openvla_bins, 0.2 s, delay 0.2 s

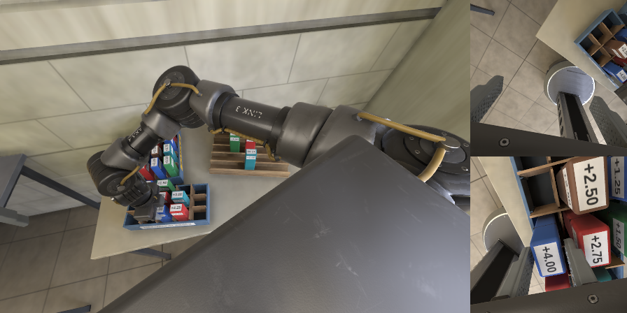R -272 191 646, 0 53 85, -7 -84 53, 40. L -488 160 352, 0 54 84, 82 -48 31, 110. Base. Head -35 57. Camera 1620, 0 -54 -84

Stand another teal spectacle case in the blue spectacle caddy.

136 111 112 128 128 128 136 128 128 128 128 128 128 255 128 128 128 128 128
